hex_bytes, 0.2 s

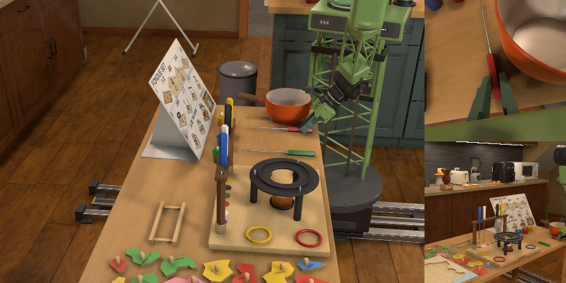R 315 878 1661, -60 79 6, 10 0 99, 17. Base. Camera 885, 0 49 87, 100 0 0

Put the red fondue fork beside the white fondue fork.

8477F87A5800800800FEE800800800
